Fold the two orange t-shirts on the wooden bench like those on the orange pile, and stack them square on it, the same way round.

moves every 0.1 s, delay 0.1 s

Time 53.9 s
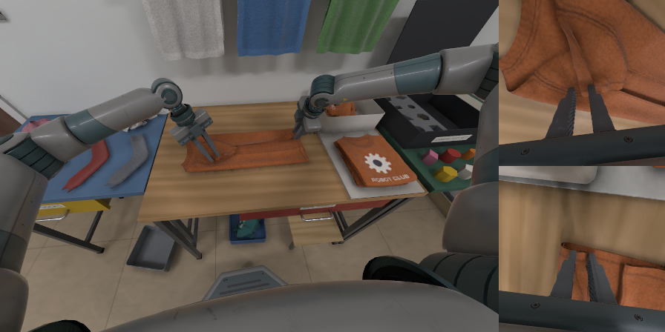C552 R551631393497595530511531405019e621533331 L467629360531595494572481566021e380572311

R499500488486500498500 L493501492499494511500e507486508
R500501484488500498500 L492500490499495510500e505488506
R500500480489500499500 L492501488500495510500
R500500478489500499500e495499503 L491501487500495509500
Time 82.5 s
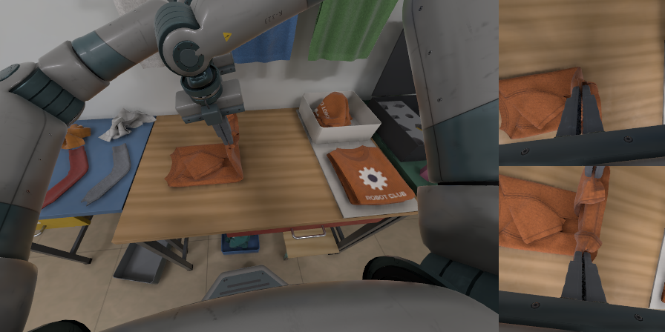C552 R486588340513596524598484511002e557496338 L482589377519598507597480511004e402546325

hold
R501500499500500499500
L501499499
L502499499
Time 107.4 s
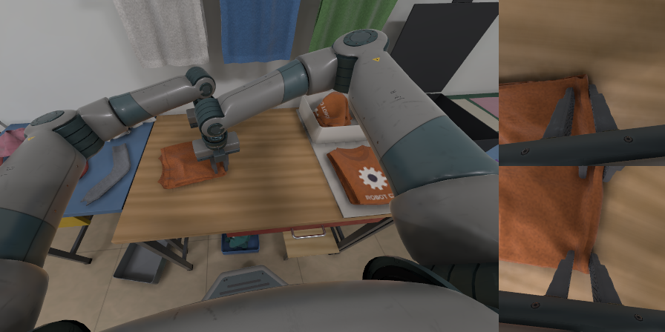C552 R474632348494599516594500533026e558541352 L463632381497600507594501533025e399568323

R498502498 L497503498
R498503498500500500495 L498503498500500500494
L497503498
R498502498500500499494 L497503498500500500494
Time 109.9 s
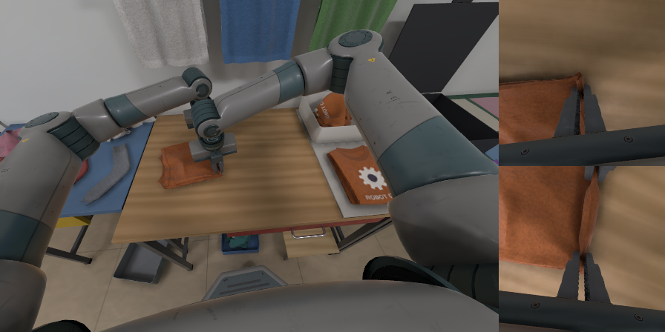C552 R473632347494598517595500532009e556541352 L461632381498600507594500533007e397569322

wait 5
R500503499
hold
L499504499
hold
R500502498 L499503499
hold
hold
R500503499
hold
hold
L499504499
R500502499
hold
L499503499
hold
R500503498
hold
hold
R500502499
hold
hold
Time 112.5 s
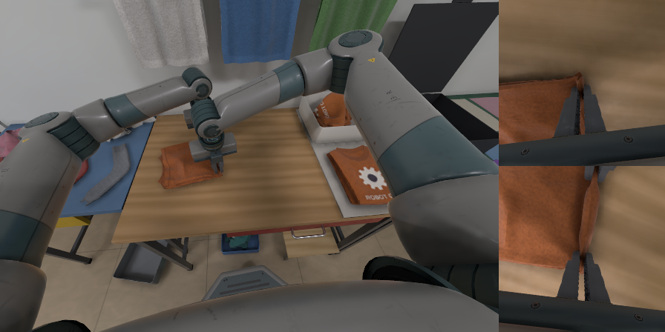C552 R473632347494598517595500532009e556541352 L461632381498600507594500533007e397569322

L499504499
hold
R500503499 L499503499
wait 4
R500502498 L499504499
hold
hold
R498498498 L497499498
R497494497 L496495497
R495489497 L494491497499501500500
R494486496 L494487496
R494483496 L494484496
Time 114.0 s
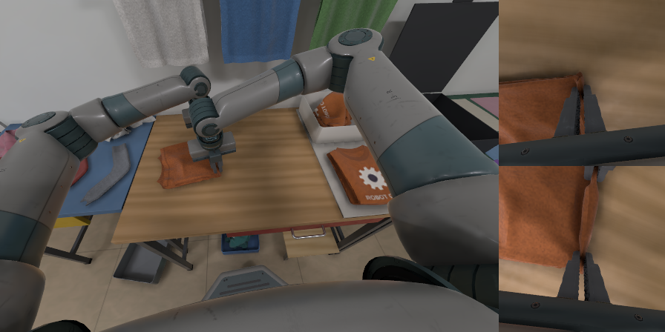C552 R472630347494598517595500532008e555539352 L460630380498600506595500532007e396567321

R494482495 L494482496
R494481495 L494481496
R494480495 L493480496
R493480495499500500500 L493479495
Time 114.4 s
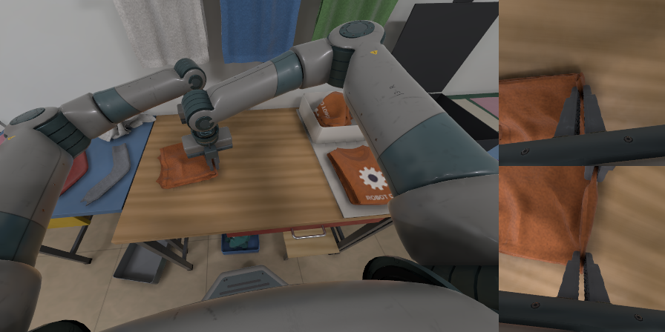C552 R469624345494598517595500532008e553536351 L458624379498600506595500532007e394564321

R493479495 L493478495
R493478495 L493477494
R492476495e494484497 L492477494
R492475494 L491476494
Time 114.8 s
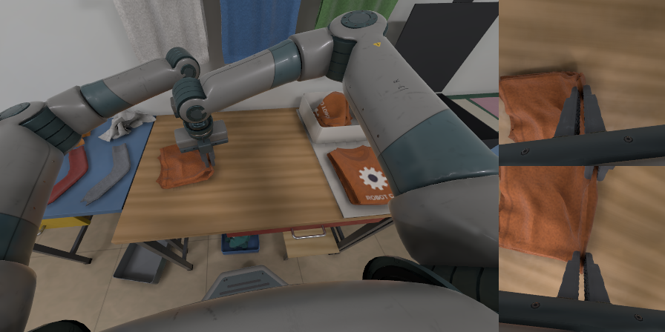C552 R467617344494599516595500532008e551531350 L455617377498600506595500532007e391560320

R491475493 L491475494
R490475492500499499500 L490474493
R489474492 L490474492500499500500
R489473492501499499500 L488473491501499499500
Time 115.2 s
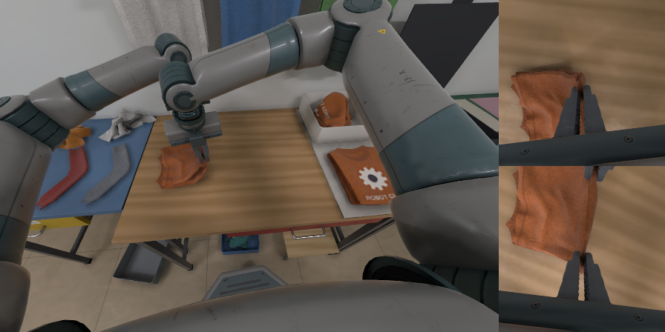C552 R463609342495599516594500533008e548526349 L452609375498600506595500532007e388556318

R489473492501499499500 L487472491e487484493
R489472491501499499500e491492497 L487472491501499498500e486479491
R490472491501498498500e487483493 L487472491500498499500e486473491
R492471491501498498500e488481492 L489471491500497498500e487476491
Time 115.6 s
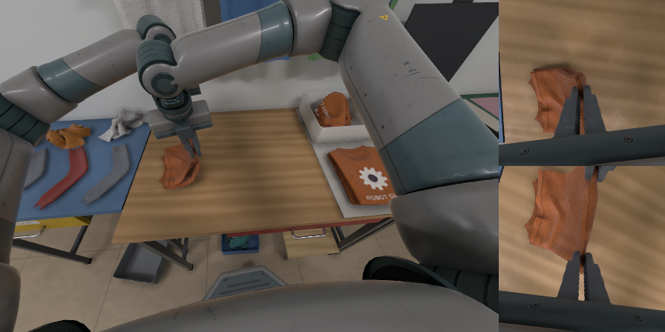C552 R459599339496599517594498534008e544521347 L447600372500600507594498533007e382549315

R494471492501497498500e489478491 L491471491500497498500e490480492
R497470493501497498500 L494470491501497498500
R500469494501497498500 L496469493501497498500
R504468496501495497500 L498467493501495498500e495479494
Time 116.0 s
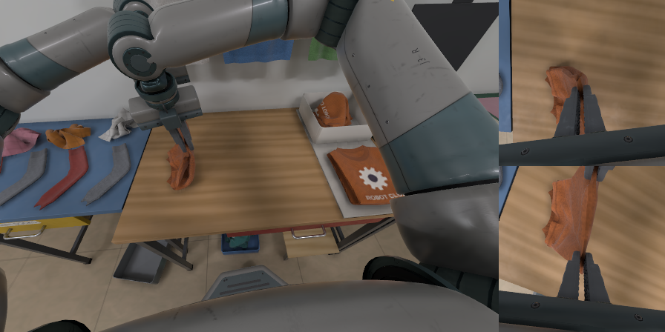C552 R457590337498598518593496537008e541513344 L444590370502600508593495536007e379542312

R507466496501493497500 L499466493501493497500e495471492
R509464497501491497500 L499464492502490497500
R511464498502489497500 L499464492502489497500
R513467499502487496500 L499466492502487496500
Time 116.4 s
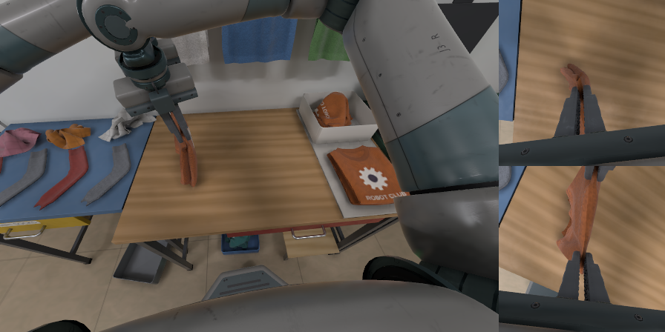C552 R459578336500598519589492545008e543506341 L443578367504599510589492544007e377533309

R514471501502486496500 L500470493502486496500
R515476503502486496500 L500476494502486496500
R516481505503486496500 L501481495502486497500
R517485507503486496500 L503485496502486497500
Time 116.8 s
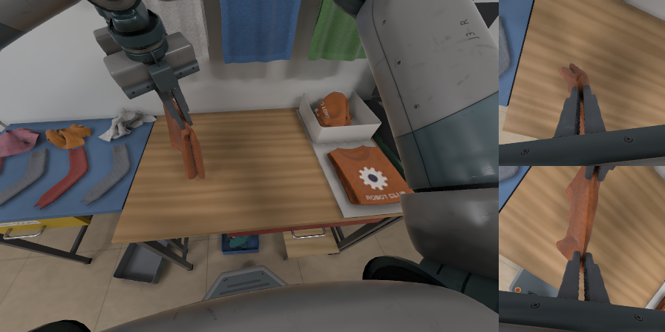C552 R464568337501598522579486560008e547503340 L443568365507599514579486559007e375529307

R519487508503485496500 L506487496503485497500
R522488510503485497500 L509488497503484497500
R525490512503484497500 L511489498503483497500
R527490514504484497500e530500502 L513490499503483497500e505491501
